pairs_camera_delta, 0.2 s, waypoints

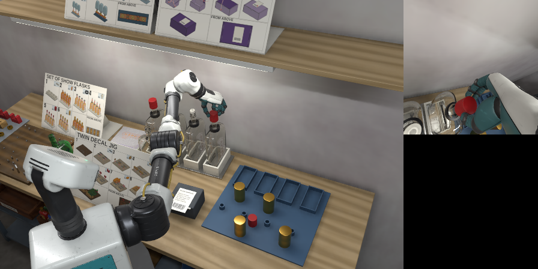R 50 -90 1673, 7 76 65, 95 -25 18, 29, tips 15 24 124, 24 69 125, 6 68 125, -10 43 56, -22 41 51. Base. Camera 1328, -8 -76 -65

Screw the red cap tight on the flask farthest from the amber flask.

position x=+0 y=+0 z=+0 rotation rx=-0.3 ry=-1.7 rz=-1.4 grip=+6 thumb thumb_x=+0 thumb_y=-4 thumb_z=+0 index index_x=+0 index_y=+4 index_z=+0 middle middle_x=+0 middle_y=+4 middle_z=+0 ring ring_x=+0 ring_y=-1 ring_z=+0 little little_x=+1 little_y=-1 little_z=+1 | base forward=+0 left=+0 turn_left=+0.0
